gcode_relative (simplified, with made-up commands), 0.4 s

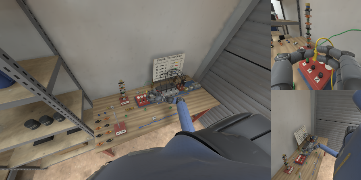R 701 -369 176, 68 71 -18, 72 -69 0, 5, tips 0 -16 158, 15 11 159, -15 12 159. Base. Camera 126 -32 1011, 62 -21 -75, -33 -94 0

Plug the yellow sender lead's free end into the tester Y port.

G91 G1 X16.6 Y24.2 Z-42.2 A3.8 B-7.1 C2.9 S0.0
